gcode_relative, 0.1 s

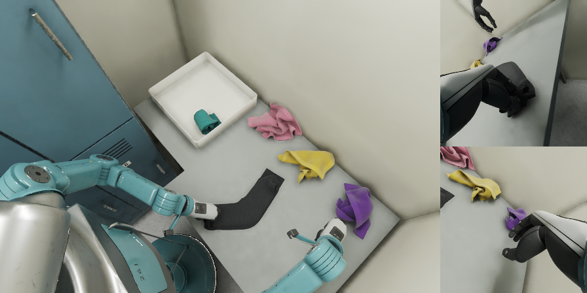R 582 -285 908, 0 0 -100, 100 -1 0, 29, tips 15 25 124, 21 69 125, 4 69 125. L 347 3 817, 3 -3 -100, -76 65 -5, 1, tips 15 -35 125, 22 -51 126, 3 -51 125. Base. Camera 323 -181 1744, 23 37 -90, 76 -64 -7

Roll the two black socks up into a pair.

T1 G91 G1 X0.0 Y0.0 Z0.0 A0.0 B0.0 C0.0 S29.3
T2 G91 G1 X0.4 Y-0.2 Z1.4 A0.3 B0.3 C0.0 S0.0
